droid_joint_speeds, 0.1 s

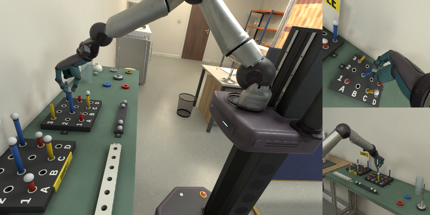R joints 37 51 34 81 -39 20 11, 689 -128 983, 1 0 -100, 100 -1 1, 8, tips 15 34 124, 24 57 125, 5 57 125, -10 42 56, -22 41 51. Torso joints 740. Base. Camera 455 516 1283, -17 -87 -47, -98 11 15

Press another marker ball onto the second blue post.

[0.03, -0.05, 0.06, -0.03, 0.05, 0.09, -0.05, 1.00, 0.000, 0.000, 0.000, 0.000, 0.000, 0.000, 0.000, 0.000, 0.000, 0.000, 0.000, 0.000, 0.000, 0.000, 0.000, 0.000, 0.000, 0.000, 0.00]
